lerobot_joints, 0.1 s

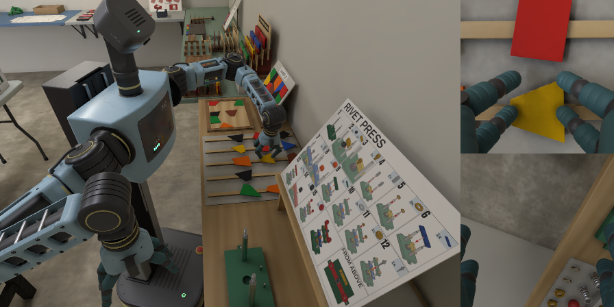R joints 109 113 -80 136 -74 115 163, 250 -403 229, -1 0 -100, 73 68 0, 112, tips 19 -66 131, 19 66 131, -19 66 131, -19 -66 131. L joints 91 57 -108 108 -99 87 71, 429 290 30, -8 22 -97, 95 32 -1, 29, tips 18 24 130, 19 -22 130, -19 -26 131, -19 26 131. Torso joints 673. Base. Camera 486 -607 747, -18 75 -63, 97 23 0
{"right_j1.pos": 109.1, "right_j2.pos": 112.8, "right_j3.pos": -79.5, "right_j4.pos": 136.4, "right_j5.pos": -73.8, "right_j6.pos": 114.7, "right_j7.pos": 163.4, "right_grip.pos": 100, "right_thumb_x.pos": 18.6, "right_thumb_y.pos": -65.9, "right_thumb_z.pos": 131.1, "right_index_x.pos": 18.6, "right_index_y.pos": 65.7, "right_index_z.pos": 131.2, "right_middle_x.pos": -18.6, "right_middle_y.pos": 65.7, "right_middle_z.pos": 131.2, "right_ring_x.pos": -18.6, "right_ring_y.pos": -65.7, "right_ring_z.pos": 131.2, "left_j1.pos": 91.1, "left_j2.pos": 57.1, "left_j3.pos": -107.8, "left_j4.pos": 107.9, "left_j5.pos": -99.1, "left_j6.pos": 86.8, "left_j7.pos": 70.8, "left_grip.pos": 26, "left_thumb_x.pos": 18.3, "left_thumb_y.pos": 23.9, "left_thumb_z.pos": 130.4, "left_index_x.pos": 18.6, "left_index_y.pos": -21.6, "left_index_z.pos": 130.0, "left_middle_x.pos": -18.6, "left_middle_y.pos": -26.3, "left_middle_z.pos": 131.5, "left_ring_x.pos": -18.6, "left_ring_y.pos": 26.1, "left_ring_z.pos": 131.4, "t1.pos": 673.5, "forward.pos": 0.0, "left.pos": 0.0, "turn_left.pos": 0.0}

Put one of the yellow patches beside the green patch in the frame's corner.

{"right_j1.pos": 109.1, "right_j2.pos": 112.8, "right_j3.pos": -79.5, "right_j4.pos": 136.5, "right_j5.pos": -73.8, "right_j6.pos": 114.8, "right_j7.pos": 163.4, "right_grip.pos": 100, "right_thumb_x.pos": 18.6, "right_thumb_y.pos": -65.8, "right_thumb_z.pos": 131.2, "right_index_x.pos": 18.6, "right_index_y.pos": 65.7, "right_index_z.pos": 131.2, "right_middle_x.pos": -18.6, "right_middle_y.pos": 65.7, "right_middle_z.pos": 131.2, "right_ring_x.pos": -18.6, "right_ring_y.pos": -65.7, "right_ring_z.pos": 131.2, "left_j1.pos": 92.4, "left_j2.pos": 58.6, "left_j3.pos": -107.3, "left_j4.pos": 109.6, "left_j5.pos": -98.8, "left_j6.pos": 88.3, "left_j7.pos": 71.2, "left_grip.pos": 26, "left_thumb_x.pos": 18.3, "left_thumb_y.pos": 23.7, "left_thumb_z.pos": 130.3, "left_index_x.pos": 18.6, "left_index_y.pos": -20.8, "left_index_z.pos": 130.1, "left_middle_x.pos": -18.6, "left_middle_y.pos": -20.5, "left_middle_z.pos": 130.4, "left_ring_x.pos": -18.6, "left_ring_y.pos": 21.0, "left_ring_z.pos": 130.3, "t1.pos": 673.5, "forward.pos": 0.0, "left.pos": 0.0, "turn_left.pos": 0.0}
